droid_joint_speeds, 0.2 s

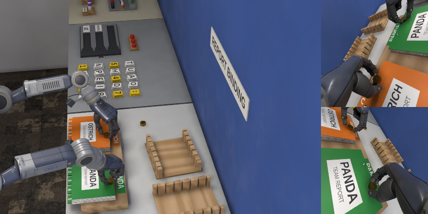R joints 61 40 -88 80 57 -50 -27, 507 -183 930, 0 0 -100, 75 66 0, 19, tips 14 30 125, 24 63 126, 6 66 126, -10 40 66, -21 39 60. L joints -55 23 64 82 7 -67 -49, 507 77 931, 0 0 -100, -80 60 0, 30, tips 15 -25 124, 23 -69 125, 6 -69 125, -10 -40 66, -21 -39 60. Torso joints 766. Base. Camera 520 -1451 2135, 11 81 -58, 99 -14 0

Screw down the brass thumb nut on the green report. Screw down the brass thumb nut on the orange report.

[0.04, -0.06, 0.00, 0.06, -0.19, 0.01, 0.24, 0.99, 0.019, 0.133, -0.066, -0.011, -0.056, -0.026, -0.005, -0.070, -0.037, 0.000, -0.001, -0.013, -0.002, 0.000, -0.010, 0.00, 0.00, 0.00, 0.00, 0.00, 0.00, 0.00, 0.69, 0.000, 0.000, 0.000, 0.000, 0.000, 0.000, 0.000, 0.000, 0.000, 0.000, 0.000, 0.000, 0.000, 0.000, 0.000, 0.000, 0.000, 0.000, 0.00]
